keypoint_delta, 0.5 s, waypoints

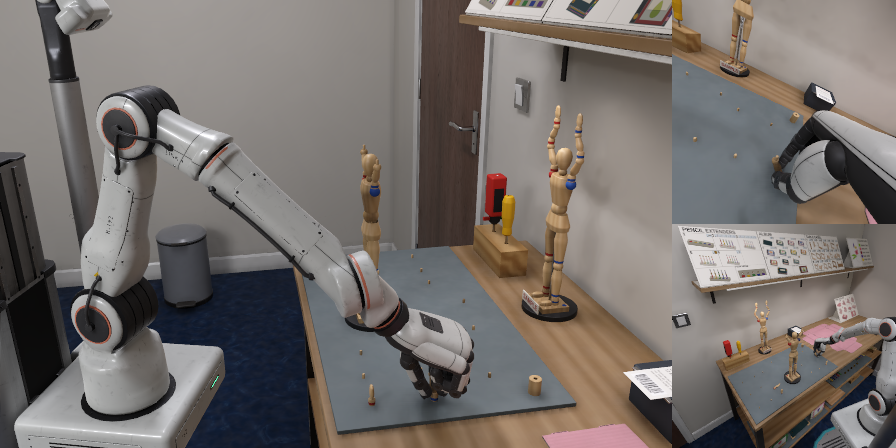R 154 661 932, 3 98 19, 100 -4 5, 0, tips 22 51 176, 23 79 178, 9 62 100, -14 58 89, -30 56 80. Camera 697, -1 35 94, 100 3 0

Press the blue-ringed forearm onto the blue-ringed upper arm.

R501481497494500505503499506t501507498i501493498m500500492r499501492l500502495
